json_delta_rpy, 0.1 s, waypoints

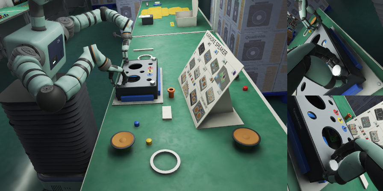R 452 -133 97, -1 -2 -100, 88 47 -2, 33, tips 13 17 104, 17 63 105, 3 62 106. L 456 146 96, -1 1 -100, -4 100 1, 32, tips 13 -17 104, 18 -63 105, 3 -61 105. Base. Camera 672 -1042 612, -10 83 -54, 99 5 -9

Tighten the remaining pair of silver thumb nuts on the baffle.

{"right": {"position": {"x": 1.2, "y": -0.9, "z": 0.5}, "rotation": {"roll": 0.6, "pitch": -0.1, "yaw": 49.7}, "grip": 0.42, "thumb": {"thumb_x": -0.6, "thumb_y": -0.7, "thumb_z": 0.0}, "index": {"index_x": 0.0, "index_y": -0.3, "index_z": -0.1}, "middle": {"middle_x": 0.0, "middle_y": -0.8, "middle_z": 0.0}}, "left": {"position": {"x": 0.4, "y": -0.8, "z": 0.7}, "rotation": {"roll": 0.2, "pitch": -0.6, "yaw": 49.8}, "thumb": {"thumb_x": -0.6, "thumb_y": 0.2, "thumb_z": 0.0}, "index": {"index_x": 0.0, "index_y": -0.3, "index_z": 0.4}, "middle": {"middle_x": 0.0, "middle_y": -0.2, "middle_z": 0.0}}, "base": {"forward": 0.3, "left": 0.6, "turn_left": 0.0}}
